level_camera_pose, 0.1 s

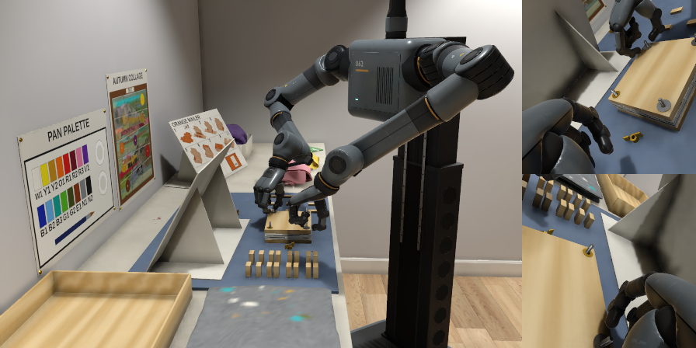R 19 505 1457, -1 100 0, -65 0 -76, 15, tips 17 24 107, 26 67 109, 6 44 70, -13 40 62. L 109 469 1209, 0 100 0, 84 0 -55, 14, tips 17 -25 107, 26 -67 109, 6 -44 75, -13 -40 66. Base. Camera 557, -1 26 97, 100 2 0
R505626614499600500435500424015t500500500i500500500m500500500r500500500 L527617552500600500584500445014t500500500i500500500m500500500r500500500 B500500500

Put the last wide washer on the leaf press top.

R505625614499600500435500424015t500499500i500501500m500499504r500500504
